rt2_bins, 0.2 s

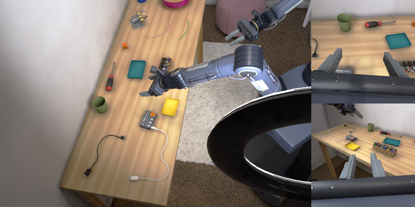R 394 125 203, 16 97 -21, 99 -14 8, 30. L 422 582 196, 68 41 -61, 53 -85 2, 87. Camera -424 898 1374, 52 -21 -83, -54 -83 -13

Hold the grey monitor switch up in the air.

0 127 135 126 127 127 128 186 129 128 125 129 131 139 53
